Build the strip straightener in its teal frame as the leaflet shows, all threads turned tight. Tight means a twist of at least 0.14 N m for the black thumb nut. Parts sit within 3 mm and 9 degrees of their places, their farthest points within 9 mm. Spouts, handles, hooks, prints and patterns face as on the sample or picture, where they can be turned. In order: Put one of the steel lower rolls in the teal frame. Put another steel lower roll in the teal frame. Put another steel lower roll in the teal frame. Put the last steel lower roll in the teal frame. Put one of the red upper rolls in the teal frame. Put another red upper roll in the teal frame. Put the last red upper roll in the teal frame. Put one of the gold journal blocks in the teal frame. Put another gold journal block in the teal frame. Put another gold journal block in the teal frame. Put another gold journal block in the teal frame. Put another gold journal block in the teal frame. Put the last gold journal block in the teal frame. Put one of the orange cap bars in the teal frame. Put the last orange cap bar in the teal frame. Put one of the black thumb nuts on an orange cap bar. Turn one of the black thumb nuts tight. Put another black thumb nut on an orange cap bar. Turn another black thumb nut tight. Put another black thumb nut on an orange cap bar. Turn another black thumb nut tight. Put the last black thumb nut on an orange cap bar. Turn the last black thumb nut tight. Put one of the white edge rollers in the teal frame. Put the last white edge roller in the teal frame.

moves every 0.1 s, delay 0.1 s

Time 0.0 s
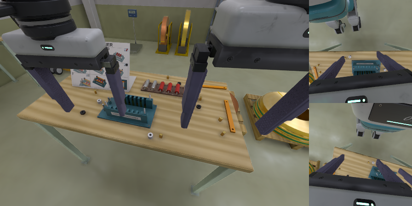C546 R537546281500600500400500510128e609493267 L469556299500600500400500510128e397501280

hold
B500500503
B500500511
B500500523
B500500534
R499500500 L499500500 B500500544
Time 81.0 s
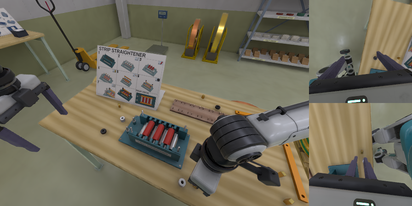C546 R540614273500600500440500420025e611525281 L418587304500600500509500600128e369532248

R504511495500496500500
R501504499
hold
R500501500
hold
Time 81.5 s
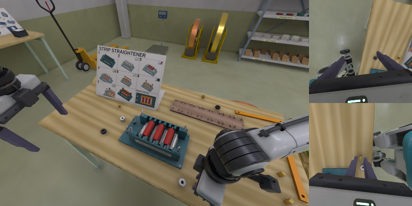C546 R542619271500600500445500416025e613529280 L418587304500600500509500600128e369532248

hold
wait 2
R500503500500499500500
R500507500500498500500e497501502
R500511499500496500500
R500512499500496500500
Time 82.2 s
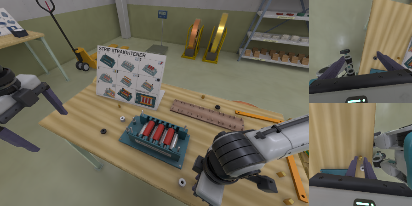C546 R542621271500600500447500415025e613530280 L418587304500600500509500600128e369532248

R500510499500497500500
R500506500500499500500
hold
R500501501
R500500501500500500475
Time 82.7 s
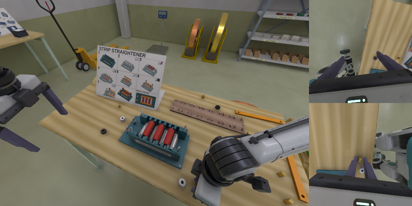C546 R542625271500600500450500413025e612533281 L418587304500600500509500600128e369532248

R500500500
hold
hold
hold
hold
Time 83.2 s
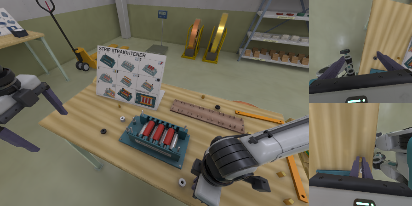C546 R542625271500600500450500413010e612533281 L418587304500600500509500600128e369532248

hold
hold
R500496500
R499490501500501500500
R495478504500504500500
R489467509500509500500
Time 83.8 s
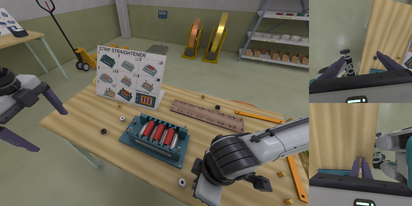C546 R542623271500600500449500414010e612531281 L418587304500600500509500600128e369532248

R480462516500518500500
R470464524500526500500e474476513
R463472529500531500500e468480516
R460482532500534500500e464489517
R459492533500535500500e462496517
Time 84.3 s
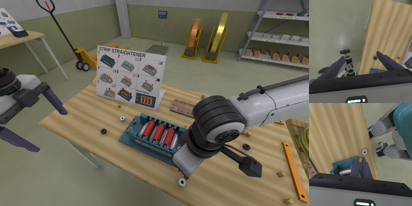C546 R529605281501600500421500439010e602520286 L418587304500600500509500600128e369532248

R458498534500536501500e461499515
R458500534501536501500
R459501534501536501500
R460501533501534501500
R463501530501531500500
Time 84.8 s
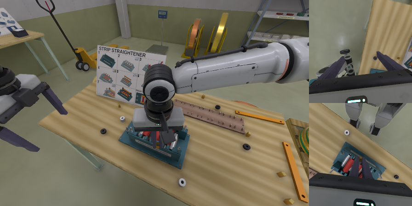C546 R506602300501600498400501504010e579519294 L418587304500600500509500600128e369532248

R474502522502523500500
R486504513502514501500
R495505506501506501500
R499504502
R500503501
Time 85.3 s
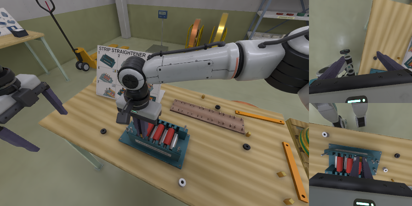C546 R494604309500600499408500540010e566522296 L418587304500600500509500600128e369532248

R500502500
R500501500
hold
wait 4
R501501501
R501502501500501500500
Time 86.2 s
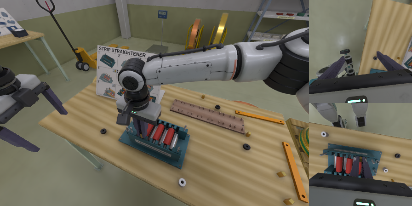C546 R494605310500600500408500540010e566522296 L418587304500600500509500600128e369532248

R501503501
R500504501
R500504500
R500504500
R500505500
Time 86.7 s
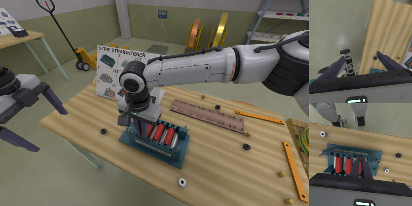C546 R494606310500600500409500541010e566523296 L418587304500600500509500600128e369532248

R500505500500500500510
R500504500500500500508e498498500
hold
hold
hold
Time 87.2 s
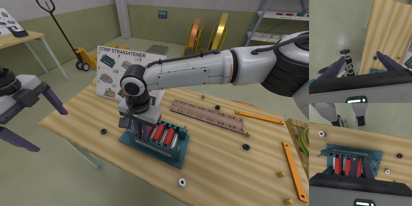C546 R494609310500600500409500541020e566524296 L418587304500600500509500600128e369532248

hold
hold
hold
hold
R500496500 L502500504500502500460
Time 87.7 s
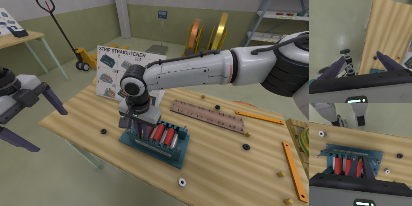C546 R494609310500600500409500541018e566524296 L418587304500600500509500600128e369532248

R501491499 L506500510500506500460
R504480499 L513500523500512500460
R510468498 L520500537500518500500
R523463495 L526500547500522500460
R537464492 L529501551501525500460
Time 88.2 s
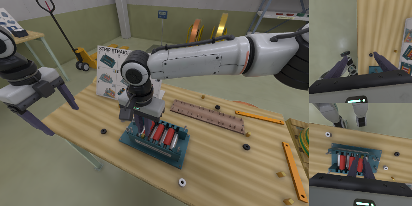C546 R497598309500600500409500541018e569519295 L425587316500600499531501595094e373528259

R547472489e547482486 L529504552501526500460e531487546
R553483487e551487482 L529509551501526500460e534491544
R557493487 L527518550501525500478e535499540
R559498487 L526526548501523500500e536506537
R559501486 L524531546502522500500e537512534
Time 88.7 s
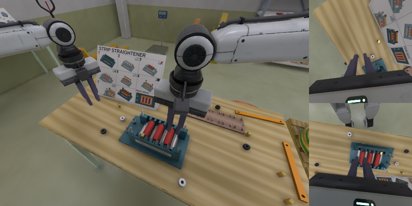C546 R525587303499600500409499541018e595511286 L441593344500600499572501570024e391522285

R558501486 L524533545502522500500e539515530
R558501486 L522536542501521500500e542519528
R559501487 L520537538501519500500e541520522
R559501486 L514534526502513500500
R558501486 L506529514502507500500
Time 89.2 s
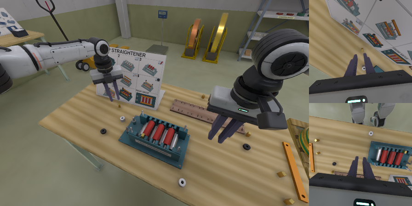C546 R557587295499600500409499541018e623515266 L453611366500600499593501538024e414531302

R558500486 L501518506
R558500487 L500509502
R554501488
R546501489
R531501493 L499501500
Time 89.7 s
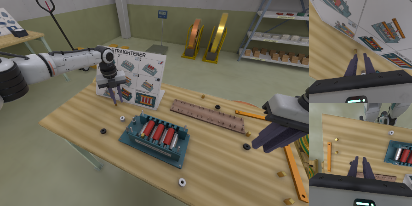C546 R587587288499600500409499541018e640526237 L454618369500600500594500534024e419536304

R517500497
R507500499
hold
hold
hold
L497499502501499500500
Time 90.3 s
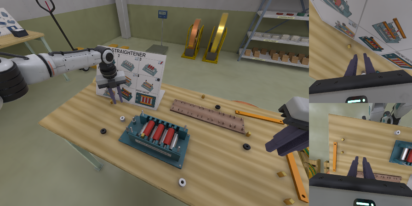C546 R594587286500600500409500541018e642529229 L454619369500600500594500535024e419536304

L491497505502499501500
L481495511505498502500
L473494515508496503500
L474497514508496503500
L480501511506497503500
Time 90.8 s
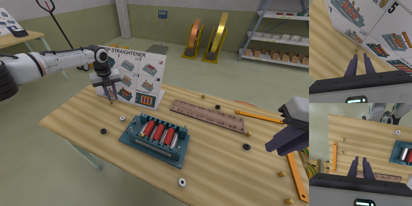C546 R594587286500600500409500541018e642529230 L445617374496599509592500539024e415535302

L489503506504498502500
L496504503
hold
L501502500
hold
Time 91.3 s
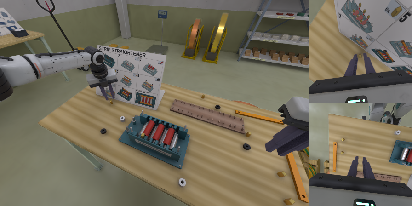C546 R594587286500600500409500541018e642529230 L441618376494599514591500541024e412536301

hold
hold
L500503500500501500500
L500507500
L500511500500501500500
L501512500500502500500e503504502
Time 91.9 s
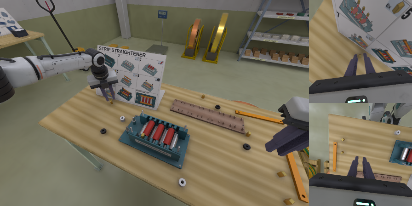C546 R594587287500600500409500541018e642529230 L441620376494599514592500540024e412537301

L500509500e503500502
L500506501e503501502
hold
hold
L500500499500500500475
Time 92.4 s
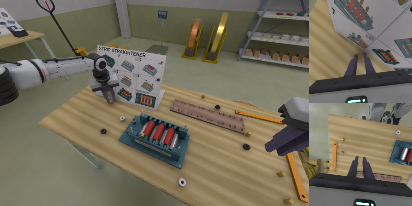C546 R594587286500600500409500541018e642529230 L441624376494599514592500538024e414538302

hold
L499500500
hold
hold
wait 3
L500496500
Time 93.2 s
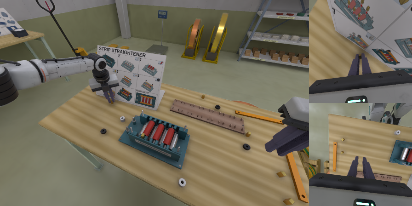C546 R594587286500600500409500541018e642529230 L441624376494599514592500538010e413538301

L501490499
L506476496500502500500
L513463491500505500500
R500500500 L523457484500509500500
L531458478499512500500
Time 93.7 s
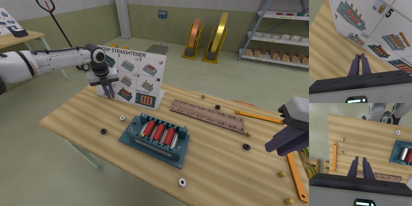C546 R594587287500600500409500541018e642529230 L445612373495599515594500533010e411533300

L536461475499513500500e499478497
L540466472499514500500e502479498
L544477469499516500500e505485500
L547487467499518500500e508491502
L549494466499518500500e512494504
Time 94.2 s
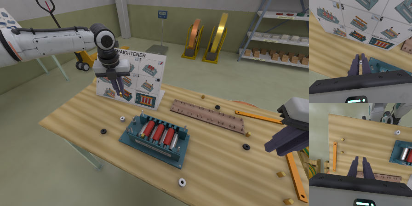C546 R594587287500600500409500541018e642529230 L467595358499599516600500506010e410523299

L550498465499518499500e515496506
L550500465499518499500e518497507
L548502466500518500500e522498508
L544506469500517500500e523501508
L538511473499514499500e520503507
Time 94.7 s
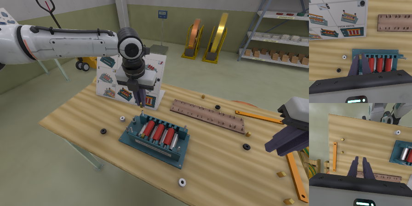C546 R594587287500600499409500541018e642529230 L494594339504599515596501471010e420520302

L525518482499509499500
L512523491500505500500
L505518497
L501509499
L500504500
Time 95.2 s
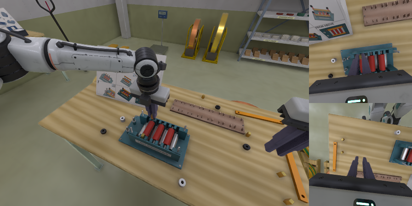C546 R594587287500600500409500541018e642529230 L504603332506599514592500460010e428524305

hold
L500501501
hold
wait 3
L500500499
L500501499
